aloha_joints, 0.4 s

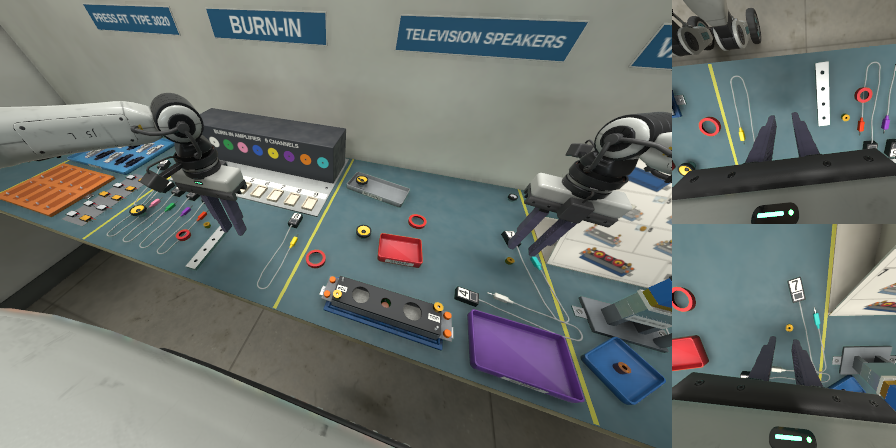R joints 98 38 -107 69 -79 82 40, 570 -290 85, -1 0 -100, -18 -98 0, 30. L joints 111 72 -116 109 -86 82 -142, 413 371 89, 0 -1 -100, -4 100 -1, 30. Torso joints 329. Base. Camera 146 24 497, 64 21 -74, 31 -95 0
[1.936, 1.254, -2.020, 1.908, -1.493, 1.435, -2.482, 0.23, 1.713, 0.670, -1.861, 1.207, -1.384, 1.430, 0.692, 0.23, 0.329, 0.000, 0.000, 0.000]

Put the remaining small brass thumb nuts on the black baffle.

[1.953, 1.301, -2.066, 1.645, -1.484, 1.441, -2.488, 0.23, 1.696, 0.646, -1.855, 1.112, -1.389, 1.430, 0.546, 0.23, 0.329, 0.000, 0.000, 0.000]
